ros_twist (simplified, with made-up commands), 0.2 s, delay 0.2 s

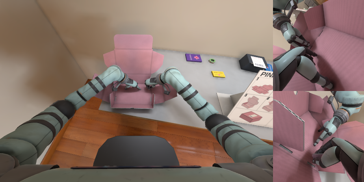R 489 -87 33, 16 0 -99, 27 96 4, 0, tips 10 30 104, 17 39 104, 2 41 105. L 493 22 10, 14 1 -99, 2 100 1, 60, tips 13 10 103, 13 -91 103, 5 -36 63. Base. Head 0 52. Camera 122 0 583, 53 0 -85, -1 -100 0

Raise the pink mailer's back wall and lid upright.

right_twist: {linear: {x: -0.004, y: 0.003, z: -0.038}, angular: {x: -0.01, y: 0.00, z: -0.03}}
right_gripper: {position: 0.001}
right_thumb: {thumb_x: 0.005, thumb_y: -0.003, thumb_z: -0.001}
right_index: {index_x: 0.000, index_y: 0.000, index_z: 0.000}
right_middle: {middle_x: 0.000, middle_y: -0.008, middle_z: -0.009}
left_twist: {linear: {x: -0.002, y: 0.000, z: 0.001}, angular: {x: 0.00, y: 0.00, z: 0.00}}
left_gripper: {position: 0.045}
left_thumb: {thumb_x: 0.000, thumb_y: 0.000, thumb_z: 0.000}
left_index: {index_x: 0.002, index_y: -0.005, index_z: 0.000}
left_middle: {middle_x: 0.000, middle_y: 0.000, middle_z: 0.000}
cmd_vel: {linear: {x: 0.000, y: 0.000}, angular: {z: 0.00}}
head: {pan: 0.00, tilt: 0.00}
